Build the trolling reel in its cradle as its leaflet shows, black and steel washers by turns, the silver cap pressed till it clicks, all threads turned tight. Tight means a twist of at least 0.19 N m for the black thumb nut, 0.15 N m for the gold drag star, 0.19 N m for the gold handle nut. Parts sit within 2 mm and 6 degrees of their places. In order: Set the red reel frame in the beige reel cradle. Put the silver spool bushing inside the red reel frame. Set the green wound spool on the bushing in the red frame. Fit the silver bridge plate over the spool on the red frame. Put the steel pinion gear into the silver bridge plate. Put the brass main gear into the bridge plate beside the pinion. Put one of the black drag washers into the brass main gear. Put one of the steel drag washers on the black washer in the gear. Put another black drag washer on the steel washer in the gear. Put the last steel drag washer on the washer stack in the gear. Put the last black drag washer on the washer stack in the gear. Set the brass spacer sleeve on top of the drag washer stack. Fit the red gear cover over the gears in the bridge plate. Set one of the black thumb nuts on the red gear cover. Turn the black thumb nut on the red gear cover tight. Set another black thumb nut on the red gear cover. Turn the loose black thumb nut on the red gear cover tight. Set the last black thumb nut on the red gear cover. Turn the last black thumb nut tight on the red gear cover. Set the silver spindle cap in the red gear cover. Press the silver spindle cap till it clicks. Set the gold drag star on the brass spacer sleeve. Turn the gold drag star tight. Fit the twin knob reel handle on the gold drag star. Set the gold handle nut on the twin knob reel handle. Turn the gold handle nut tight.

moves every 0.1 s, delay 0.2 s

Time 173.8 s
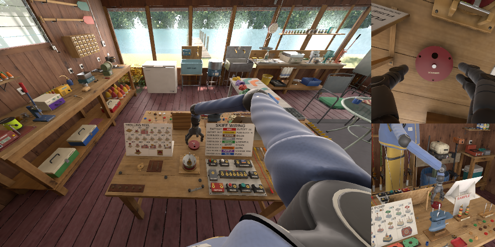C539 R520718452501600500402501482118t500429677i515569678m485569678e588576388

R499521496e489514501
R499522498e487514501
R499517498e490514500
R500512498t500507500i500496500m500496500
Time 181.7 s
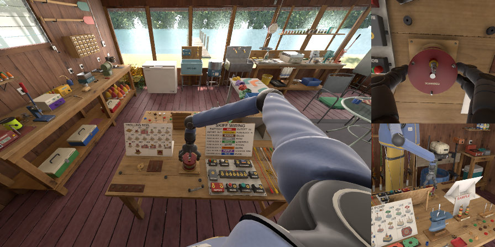C539 R508710398500600500400500503108t500433676i515562678m485564678e602574384

R500482499t500496500m500505500
R499466499t500499500m500502500
R499453499t500509500i500496500m500495500
R499454499t500516500i500488500m500488500
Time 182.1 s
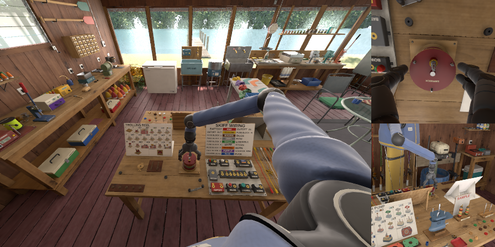C539 R508707397500600500400500503119t500428677i515568678m485570678e603572384

R500465499t500512500m500488500
R500481498499499499500i500488500m500488500e502490500
R500492496499498499500t500502500i500488500m500488500e499493501
R502498493500496499500t500503500i500488498m500488498e500497500
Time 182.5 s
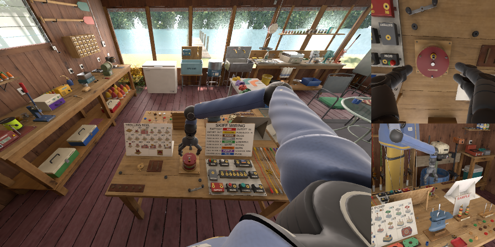C539 R508690398499600500400499503097t500441677i515560678m485560678e607564384

R503498491500494499500t500506500i500488492m500488492e505501498
R506498488500492499500t500508500i500488486m500488486e507501497
R508499485499490499500t500511495i500488485m500488485e507501497
R509498483499488499500t500512490i500489490m500489490e507499497
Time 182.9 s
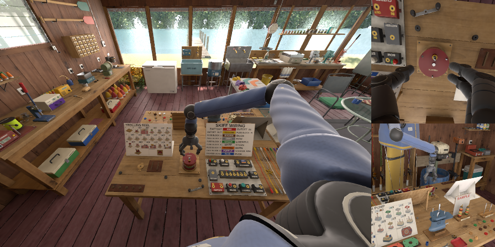C539 R509689395501600500400501498078t500445677i515544675m485545675e608563383

R510498482500486498500t500512486i500490496m500489496e508498497
R511499480500485498500t500512487m500494499e507498497
R511499479499485498500t500509492i500494500m500495500
R511499478499485498500t500506497i500495500m500495500
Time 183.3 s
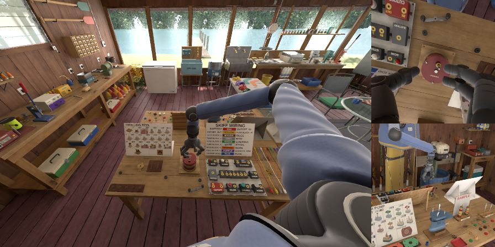C539 R513688389502600499402502481047t500460667i515530661m485530660e610562383

R511498479500484498500t500505499m500496500
R511499479500484498500t500504500
R511499478499485498500t500504500
R512502479499485498500t500504499i500499499
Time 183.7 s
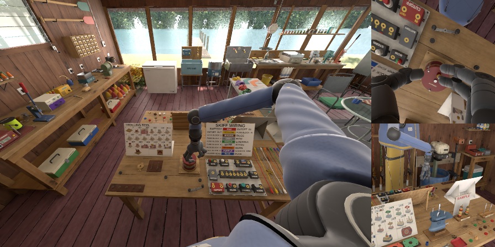C539 R518688381505600500409504459031t500470659i515523660m485523660e613561381

R512508480500485499500t500505498i500497498m500497498e506502496
R510522481500486499500t500501500i500499500m500499500e505511497
R509536482500488499500t500501501i500501500m500501500e500520498
R507545485500490499500i500502501
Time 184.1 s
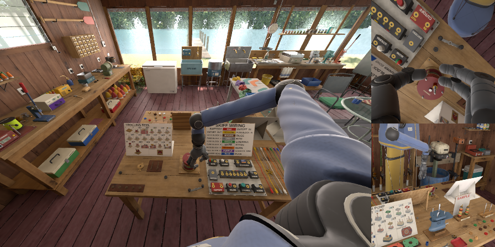C539 R524690373507600501420506440024t500475658i515521660m485522660e615561380

R506548488501492499500
R505547490501494499500
R503544492501496500500
R501532495e498517498
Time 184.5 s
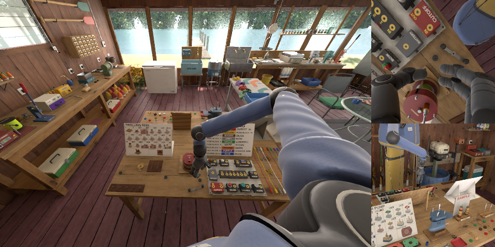C539 R527708368508600502430507428024t500476659i515522660m485523660e613571380

R501518497e500509498
R500506499e503503498
R500501499500500500500e504502498
R499498499
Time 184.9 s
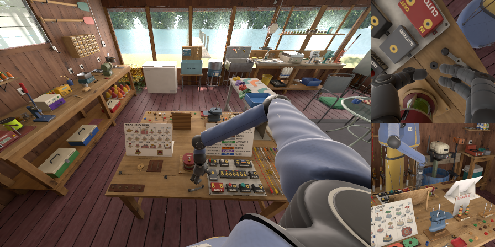C539 R528722366509600503433508426024t500476659i515522660m485523660e610580380

hold
hold
hold
R500506499
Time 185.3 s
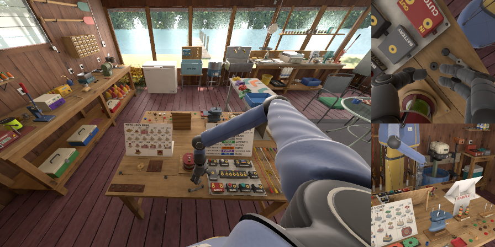C539 R528723366509600503433508426024t500476659i515522660m485523660e610580380

R501513499
R501519498
R501519499
R500516499
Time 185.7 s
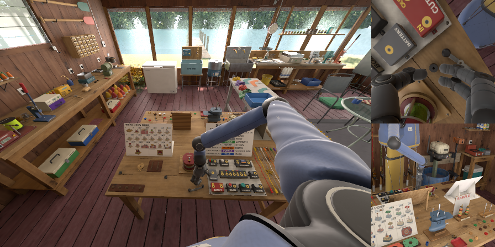C539 R528727366509600502433508426024t500476659i515522660m485523660e610582380

R500511499t500505500i500496500m500496500
R500505499i500495500m500495500
R500501498t500505500i500495500
Rt500503500i500495500m500495500
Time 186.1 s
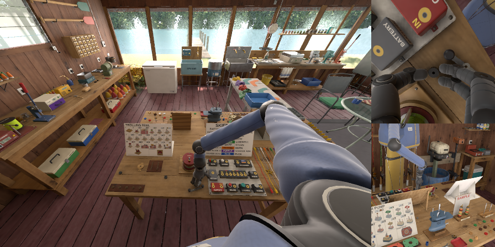C539 R529733366509600502433508426020t500479659i515521660m485521660e609586379

Rt500503500i500495500m500495500
R499499499t500501499i500498499m500498499
Rt500507495i500493496m500494496
Rt500513491i500489493m500489493
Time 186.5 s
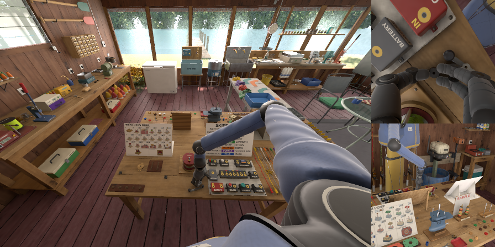C539 R529734366509600503433508426013t500481659i515517661m485517661e609587379

Rt500515490i500487492m500488493
R500498499
R500493498t500516490i500485492m500487493
R499484499t500516491m500487494
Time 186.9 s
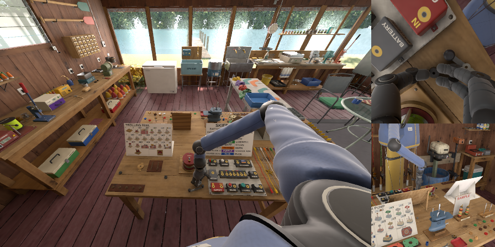C539 R529734366509600502433508426013t500482658i515517660m485517660e609587379

R499468499500498501500t500515491e509480500
R499455500500494501500
R498448502500484500500t500514492i500486493m500488494
R496447506500472500500i500487493
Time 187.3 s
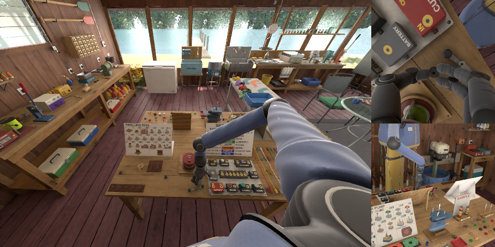C539 R529725366508600503435507425012t500482659i515517661m485517660e611583379

R494446512499463501500t500513492m500489494e512463498
R492449516498458501500i500488493
R490459521498455500500t500512493m500490495
R488472525498455500500
